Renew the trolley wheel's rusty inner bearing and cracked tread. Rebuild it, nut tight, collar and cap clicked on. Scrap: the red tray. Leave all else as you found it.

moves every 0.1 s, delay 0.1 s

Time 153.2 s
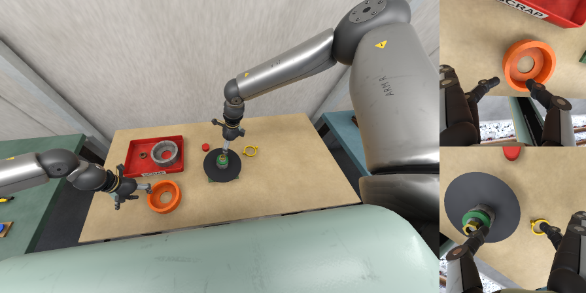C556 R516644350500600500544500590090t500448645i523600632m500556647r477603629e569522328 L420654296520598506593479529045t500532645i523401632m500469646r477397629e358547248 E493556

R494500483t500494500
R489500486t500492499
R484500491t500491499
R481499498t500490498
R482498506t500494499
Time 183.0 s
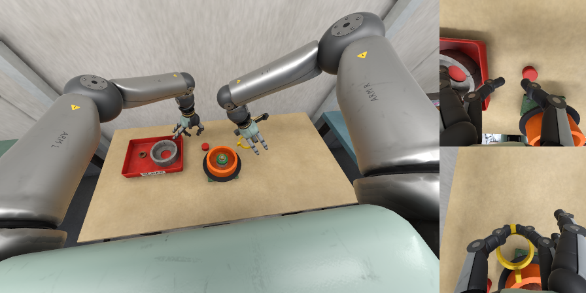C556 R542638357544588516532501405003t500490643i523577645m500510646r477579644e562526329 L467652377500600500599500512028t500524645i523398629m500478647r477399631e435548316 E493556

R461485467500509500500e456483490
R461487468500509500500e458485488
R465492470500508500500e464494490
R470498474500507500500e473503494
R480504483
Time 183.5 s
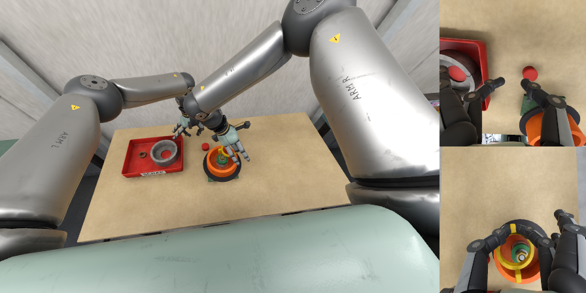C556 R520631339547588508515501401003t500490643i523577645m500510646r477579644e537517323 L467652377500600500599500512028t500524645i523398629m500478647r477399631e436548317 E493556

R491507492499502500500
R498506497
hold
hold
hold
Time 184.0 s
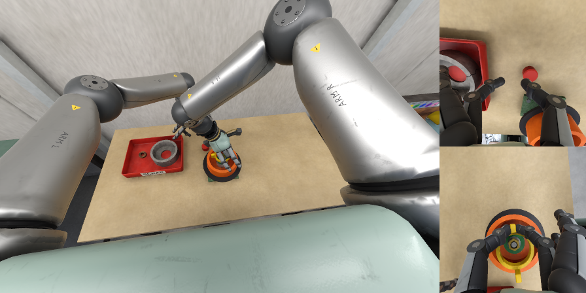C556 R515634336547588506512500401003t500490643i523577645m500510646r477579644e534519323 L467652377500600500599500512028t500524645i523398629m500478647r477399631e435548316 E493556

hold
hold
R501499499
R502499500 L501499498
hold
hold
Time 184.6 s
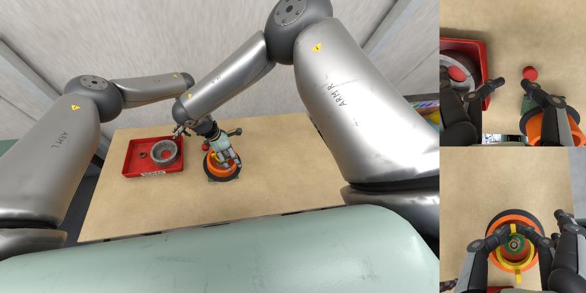C556 R516634336547588506512500401003t500490643i523577645m500510646r477579644e535519323 L467652376500600500599500512028t500524645i523398629m500478647r477399631e435548316 E493556

hold
R501501500499500500500t500532478m500451456r500499501
R500502501497500500500
R500505501496500500500
R500509501496500500500
R501512500497500500500
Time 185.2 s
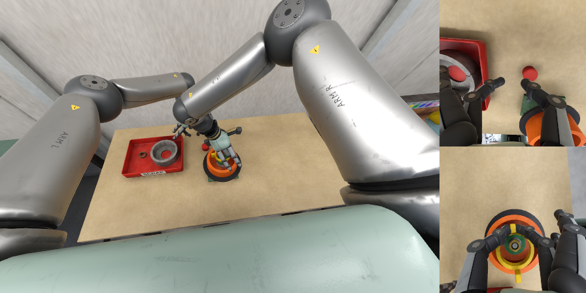C556 R516636337547588502512496401003t500490643i523577645m500510646r477578645e534522324 L467652377500600500599500512028t500524645i523398629m500478647r477399631e435548316 E493556

R501513499
R500514499
R500514499
R500513499
R501513498
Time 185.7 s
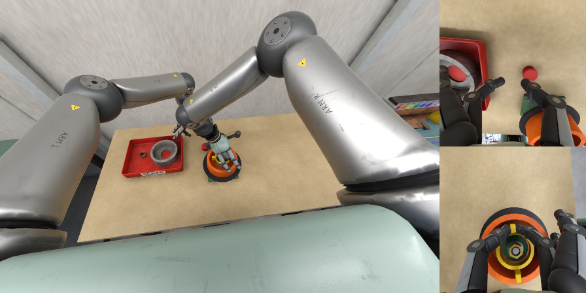C556 R516643337547588500512494401003t500490643i523577645m500510646r477578645e533527325 L467652376500600500599500512028t500524645i523398629m500478647r477399631e435548316 E493556

R501513499
R501513499501500500500
R500510499503500501500
R500509499505500501500
R500508500505500501500
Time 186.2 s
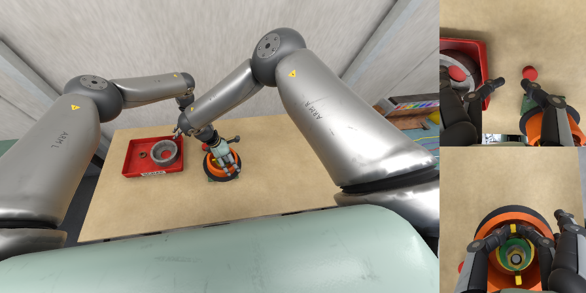C556 R516650337547588502513496401003t500490643i523577645m500510646r477584642e532532325 L467652377500600500599500512028t500524645i523398629m500478647r477399631e435548317 E493556

R500507500505500500500
R501505501m500451455r500493504
R501504501r500493504
hold
Rr500493504
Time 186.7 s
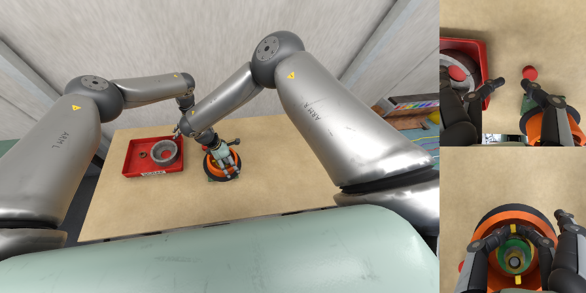C556 R516652337546589505513498401003t500490644i523577645m500510646r477589639e532533326 L467652377500600500599500512028t500524645i523398629m500478647r477399631e436548317 E493556

hold
hold
R501501500503502499500t500518491m500470482r500496502
R501499500t500501500m500499500r500500501
Rt500499500m500500501
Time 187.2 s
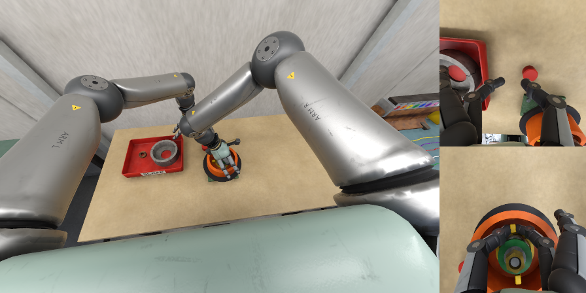C556 R516652337546589505513499401003t500490644i523577645m500510646r477590638e532533326 L467652377500600500599500512028t500524645i523398629m500478647r477399631e436548317 E493556

Rm500500499r500498501
Rt500500499m500499499
Rt500500499m500500499
Rt500496499i500502499m500504499r500497502
Rt500491500i500512494m500508499r500504498
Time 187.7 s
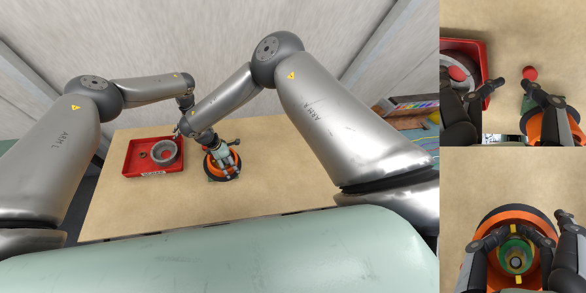C556 R516652337546588505512500401009t500487644i523577645m500513646r477592637e531533325 L467652377500600500599500512028t500524645i523398629m500478647r477399631e435548317 E493556

Rt500491501i500517491m500507500r500506496
Rt500496501i500516490m500503501r500506496
R500496499t500496501i500512491m500503501r500507494
R500490499t500494501i500509493m500506501r500506494
R500481499t500491500i500507495m500509500r500503497
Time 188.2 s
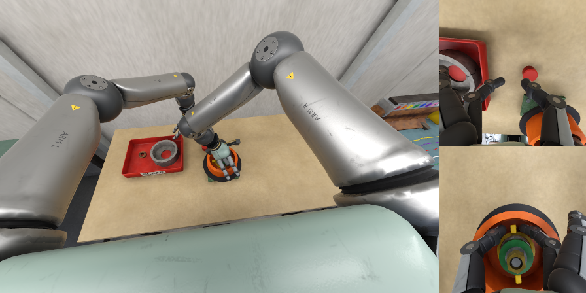C556 R516651337547588506512500401023t500479644i523596635m500520646r477601631e531533325 L467652377500600500599500512028t500524645i523398629m500478647r477399631e435548316 E493556

R500472498t500489500m500511500e504478497
R500470498500507502500t500488500m500511500
R498475499500516505500t500487500i500501499m500511500r500502498
R496485499500525509500t500487500i500502498m500512500
R495495499501532511500
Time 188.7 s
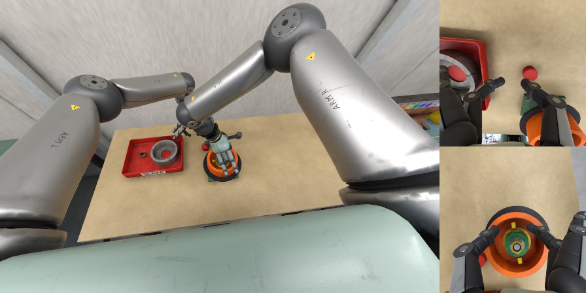C556 R515638337544590501500501400052t500465645i523601631m500534647r477602630e537523325 L467652377500600500599500512028t500524645i523398629m500478647r477399631e435548317 E493556

R495500498502535511500m500505500
R494501498504536511500
R494502497506535511500e538511506
R493502497507535510500e537511504
R493502497508535509500e532511502
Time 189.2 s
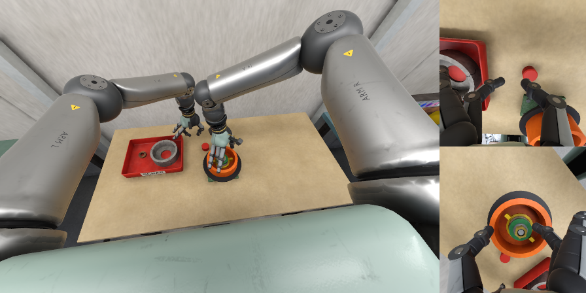C556 R511638336520597486440501420069t500456645i523601631m500542647r477601631e557527329 L467652376500600500599500512028t500524645i523398629m500478647r477399631e435548316 E493556

R493502497509535507500e527511501
R494502496508530505500e520510501
R495502497507524504500e511507500
R496502497506519503500
R496501497505516502500
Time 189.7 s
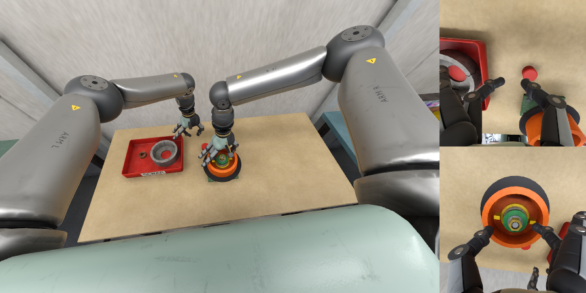C556 R507640335501600496404500471069t500456645i523601631m500542647r477601631e570533329 L467652376500600500599500512028t500524645i523398629m500478647r477399631e435548316 E493556

R497500498503510501500
hold
R500499499
hold
hold
hold
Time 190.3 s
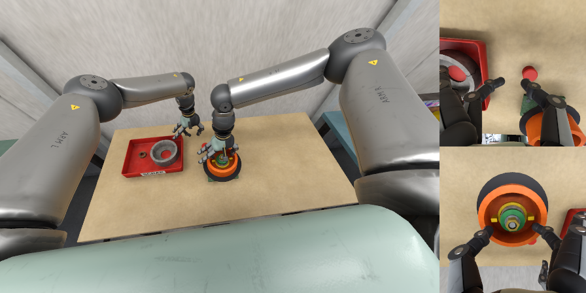C556 R506640335500600500401500483069t500456645i523601631m500542647r477601631e571533329 L467652377500600500599500512028t500524645i523398629m500478647r477399631e435548316 E493556

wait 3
R499499498
hold
hold
R500504499501501500500
R500509500
R499513500500501500500
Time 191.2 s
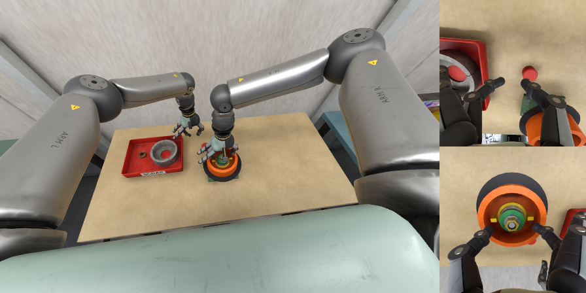C556 R506640335500600500401500483069t500456645i523601631m500542647r477601631e571534330 L467652377500600500599500512028t500524645i523398629m500478647r477399631e435548316 E493556

R499515500500501500500
R500514499
R500511498
R500510499
R501512499
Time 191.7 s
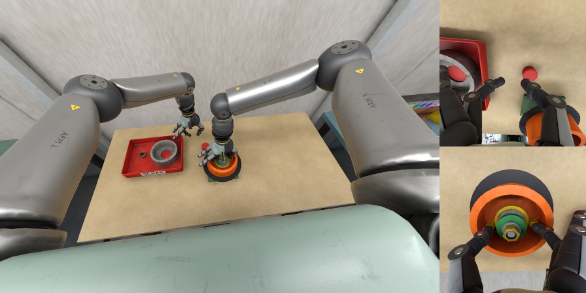C556 R505647335500600500401500485069t500456645i523601631m500542646r477601631e569539330 L467652376500600500599500512028t500524645i523398629m500478647r477399631e435548316 E493556

R501515499
R501517500
R502517500t500502501m500502502
Rt500503501m500503503
R503511500t500504501
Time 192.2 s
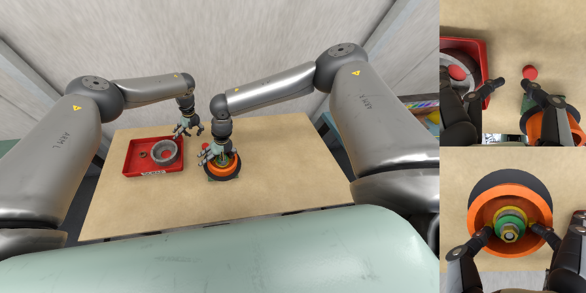C556 R505648337500600501401500484070t500453644i523601631m500540644r477601631e568540332 L467652377500600500599500512028t500524645i523398629m500478647r477399631e436549318 E493556

R503504499t500505501m500504503
R502493499m500504503
R501482499e502486499
R500477498t500500501m500500501
R500480496t500499500m500498499
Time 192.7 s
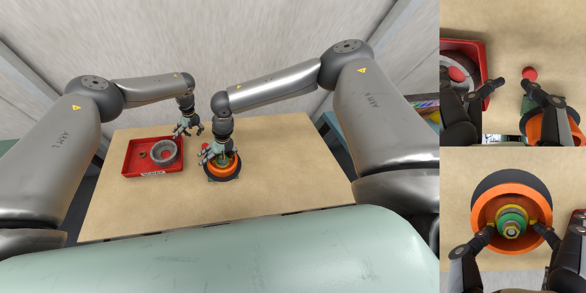C556 R505645335499600500401499485070t500458645i523601631m500545648r477601631e570537329 L467652376500600500599500512028t500524645i523398629m500478647r477399631e435548316 E493556

R500489497t500498500
hold
hold
hold
hold
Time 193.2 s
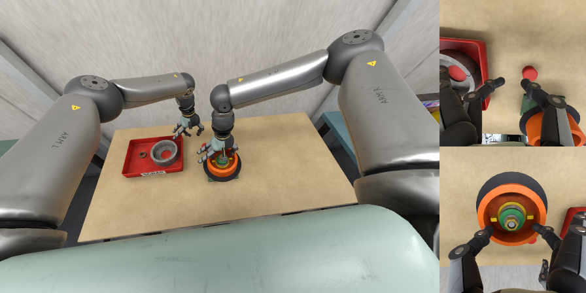C556 R505640335500600501401500485069t500456645i523601631m500543647r477601631e571534330 L467652377500600500599500512028t500524645i523398629m500478647r477399631e435548317 E493556

L500499498
hold
hold
Lr500497497
Lt500507503i500504503m500493502r500501501
Lt500524505i500512509m500476504r500510507
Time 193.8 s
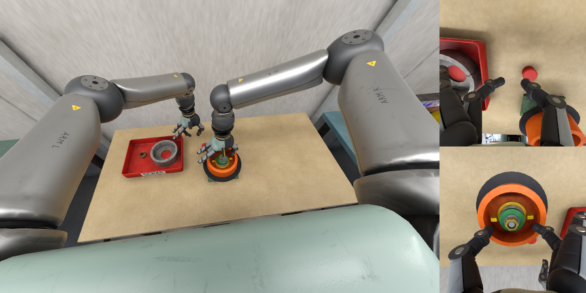C556 R505640335500600500401500485069t500456645i523601631m500543647r477601631e571534330 L467653377500600500599500512028t500524645i523398629m500478647r477399631e435548316 E493556

Lt500537504i500522515m500464503r500520513
Lt500542499i500523514m500457498r500520512
Lt500530496i500517509m500469495r500517508
Lt500520495m500483496
hold
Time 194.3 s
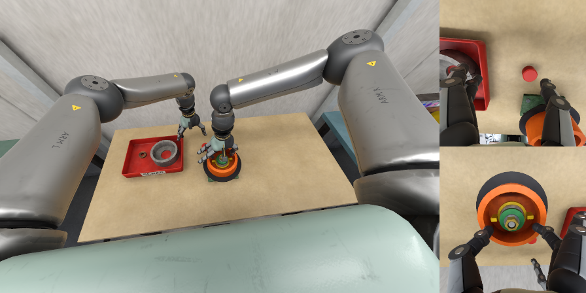C556 R505640335500600500401500485069t500456645i523601631m500543647r477601631e571534330 L467653377500600500599500512115t500565649i523422645m500432649r477421645e435548316 E493556

hold
R502495498 L503502497t500501498i500503500m500501499r500502500
R506490497 L508506496t500497499i500506500m500505500r500506500
R518489493 L516512493t500493499i500508500m500508500r500509500
R531491489 L522516491t500491499i500510500m500510500r500510500
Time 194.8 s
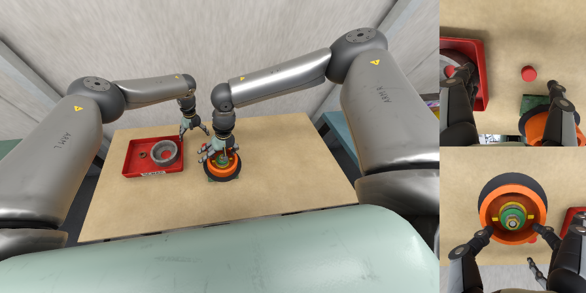C556 R508638334500600501401500485069t500456645i523601631m500543647r477601631e575532329 L470655376500600500599500512124t500572645i523430647m500430647r477431647e438550316 E493556

R541496486 L525519491t500490500i500510500m500510500r500510500
R546500485e542498488 L524518491t500491500i500510500m500510500r500510500
R549503484e544499484 L517514493t500493500i500510500m500510500r500510500
R548504484e544502481 L509508495t500494500i500511500m500511500r500511500
R547504483e545504478 L503503497t500494500i500511500m500511500r500511500
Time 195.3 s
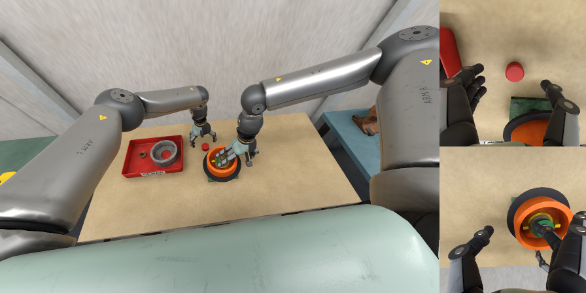C556 R528637328499600501401499485069t500456645i523601631m500543647r477601631e593531323 L480663372500600500599500512097t500560645i523444647m500444647r477445647e445556316 E493556

R547503483 L500500498t500493500i500512500m500511500r500512500
R547503483 Lt500492500i500511500m500511500r500510500
R548504483 Lt500491500i500505500m500504500r500505500
R542503486 Lt500490500i500504500m500504500r500503500
R535503487 Lt500490499r500502500
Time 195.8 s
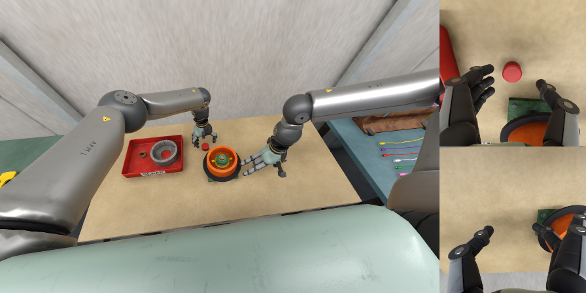C556 R555639319499600501401499485069t500456645i523601631m500543647r477601631e619534306 L481664372500600500599500512073t500550646i523460647m500460647r477460647e446557316 E493556

R524501491 Lt500498500i500503500m500503500r500503500
R514500494e510500487 Lt500485498i500510499m500511499r500510499
R506500497 Lt500498500i500501500m500501500r500501500
Lt500496500i500501500m500501500r500501500
Lt500502500i500496500m500495500r500496500
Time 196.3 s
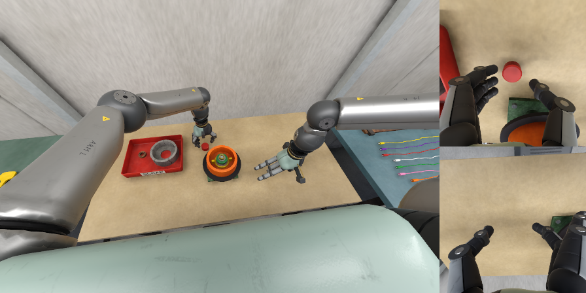C556 R567640315499600501401500485069t500456645i523601631m500543647r477601631e630536295 L481664372500600500599500512055t500538645i523466646m500466647r477466646e445557316 E493556

Li500497500m500497500r500497500
hold
hold
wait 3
L498499498
hold
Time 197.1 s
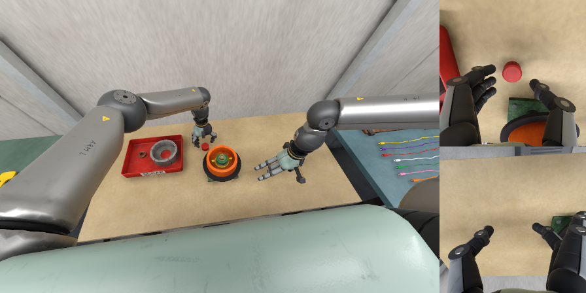C556 R567640315500600501401500485069t500456645i523601631m500543647r477601631e630536295 L481664372500600500599500512060t500540645i523462646m500462647r477462646e445557316 E493556

hold
hold
L499504498
L498510498
L498517498
L499521499
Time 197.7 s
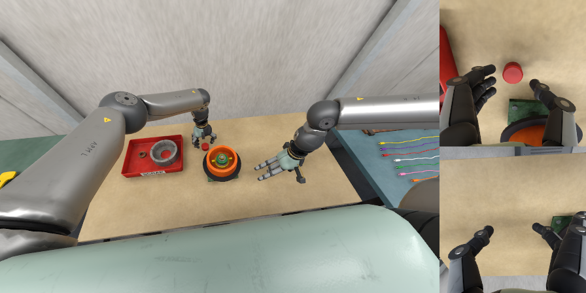C556 R567640315500600501401500485069t500456645i523601631m500543647r477601631e630536295 L481666372500600500599500512060t500540645i523462646m500462647r477462646e446558316 E493556

L500519498
L500512498
L499505498
hold
hold
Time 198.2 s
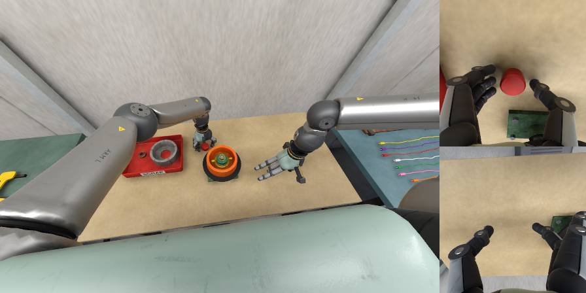C556 R567640315500600501401500485069t500456645i523601631m500543647r477601631e629536295 L481675372500600500599500512060t500540645i523462646m500462647r477462646e450564314 E493556

hold
hold
Lt500497500i500503500m500504500r500503500
Lt500493500i500507500m500507500r500507500
Lt500490500i500510500m500510500r500510500
Lt500488500i500511500m500511500r500511500
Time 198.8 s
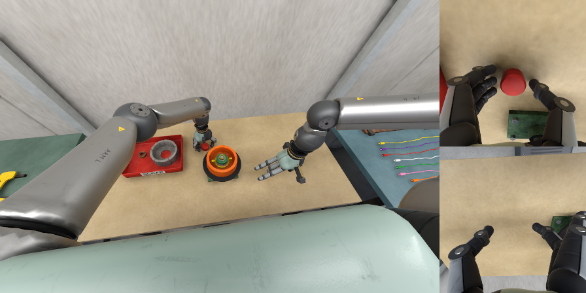C556 R567640315500600501401500485069t500456645i523601631m500543647r477601631e630536295 L481675372500600500599500512054t500538645i523465646m500465647r477465646e450564315 E493556

Lt500488500i500512500m500512500r500512500
Lt500495500i500512500m500504500r500512500
Lt500486495i500504498m500509497r500504498
Lt500472488i500508496m500517494r500509496
Lt500462481i500513494m500525491r500513494
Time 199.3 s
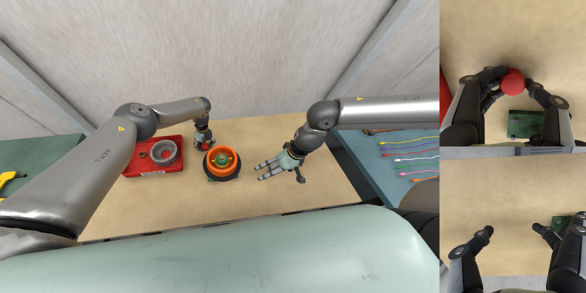C556 R567640315500600501401500485069t500456645i523601631m500543647r477601631e630536295 L481674372500600500599500512040t500528645i523481646m500471648r477481646e450564315 E493556

Lt500466483m500528490
L499496498t500466483i500516495m500533489r500517494
L500490498
L499479498
L499467498i500515494
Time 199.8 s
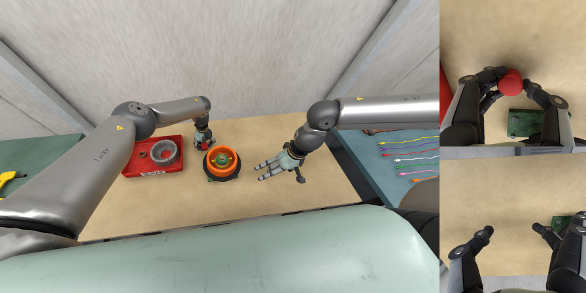C556 R567640315500600501401500485069t500456645i523601631m500543647r477601631e630536295 L481673372500600500599500512037t500524643i523482645m500469647r477481645e449563315 E493556

L499458497
L502450493
L507449486
L513454477
L520462469
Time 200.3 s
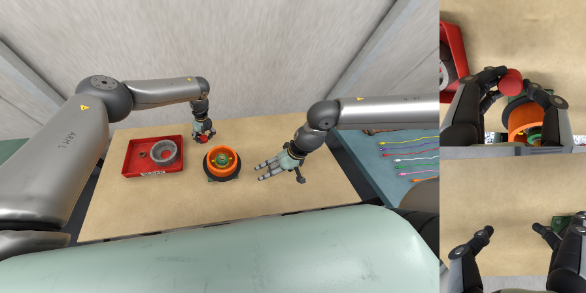C556 R567640315500600501401500485069t500456645i523601631m500543647r477601631e630536295 L483650369500600500599500512037t500524643i523482645m500469647r477481645e439547317 E493556

L525471463e497478499
L527478459e504479499
L528481457e507483499
L527486458e510482498
L524492462500500500500e514487499
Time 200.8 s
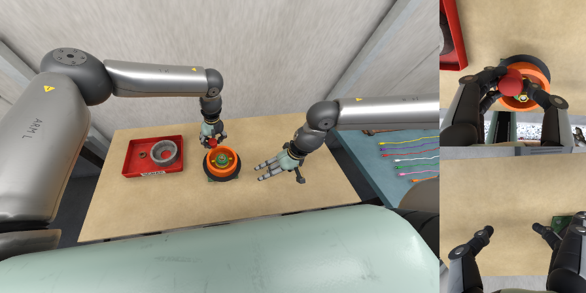C556 R567640315500600501401500485069t500456645i523601631m500543647r477601631e630536295 L498634347500600500599500512037t500524643i523482645m500469647r477481645e438532316 E493556

L518498471e512496500
L511505482
L504507492
L500504497
hold
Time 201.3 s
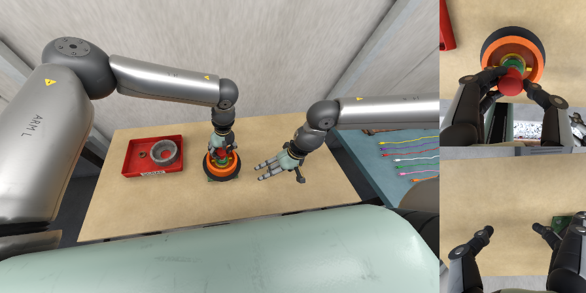C556 R567640315500600501401500485069t500456645i523601631m500543647r477601631e629536295 L505635337500600501599500512037t500524643i523482645m500469647r477481645e441532316 E493556

hold
hold
hold
hold
L500500500500500502500
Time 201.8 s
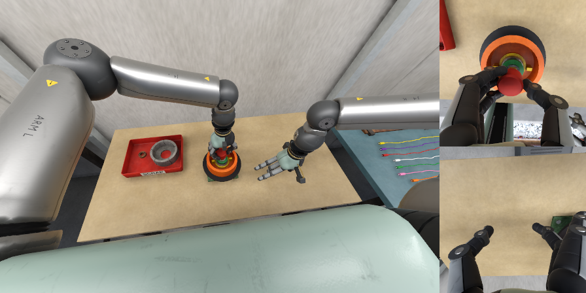C556 R567640315500600501401500485069t500456645i523601631m500543647r477601631e629536295 L505635337500600500599500512037t500524643i523482645m500469647r477481645e441532316 E493556

L501502500499500503500t500466484m500533488
L501506499499500503500
L500509500500500504500
L500511499
L500512499
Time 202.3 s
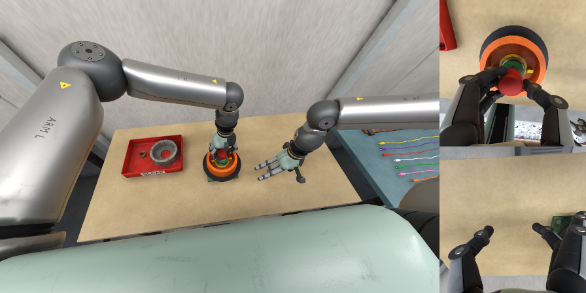C556 R567640315500600501401500485069t500456645i523601631m500543647r477601631e629536295 L506638337495600499599505512037t500524643i523482645m500470647r477481645e447533316 E493556

L499512499
L499511499
L499510498
L499510499
L499513499
